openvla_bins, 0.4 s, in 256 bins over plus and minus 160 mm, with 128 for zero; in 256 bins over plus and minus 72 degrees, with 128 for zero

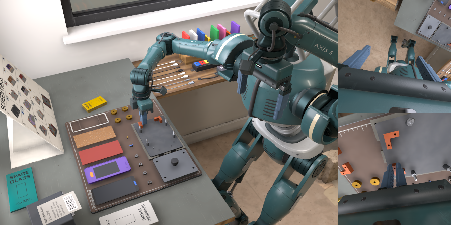R -103 30 1374, 1 77 63, 41 58 -71, 8. L 216 -28 815, 2 77 64, -56 -52 65, 110. Base. Camera 936, -2 -77 -64

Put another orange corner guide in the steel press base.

128 128 128 128 128 128 46 128 128 128 128 128 128 255 128 128 128
